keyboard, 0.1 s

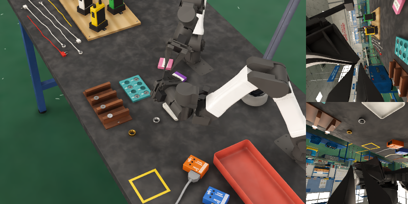R 61 1173 1304, -38 61 -70, 92 29 -24, 18. L 58 1180 1285, -47 -4 88, -31 94 -12, 11. Camera 2207, 1 71 70, 100 -1 0

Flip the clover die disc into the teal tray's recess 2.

R> x1 L> z5
